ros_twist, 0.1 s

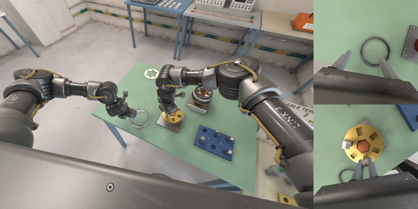R 512 24 123, 7 -7 -100, -71 -71 0, 15. L 485 249 94, 41 -1 -91, -18 -98 -7, 84. Base. Camera 122 14 757, 56 11 -82, 19 -98 0

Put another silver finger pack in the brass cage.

right_twist: {linear: {x: -0.005, y: -0.001, z: -0.010}, angular: {x: 0.00, y: 0.00, z: 0.00}}
right_gripper: {position: 0.025}
left_twist: {linear: {x: 0.000, y: 0.000, z: 0.000}, angular: {x: 0.00, y: 0.00, z: 0.00}}
left_gripper: {position: 0.084}
cmd_vel: {linear: {x: 0.000, y: 0.000}, angular: {z: 0.00}}
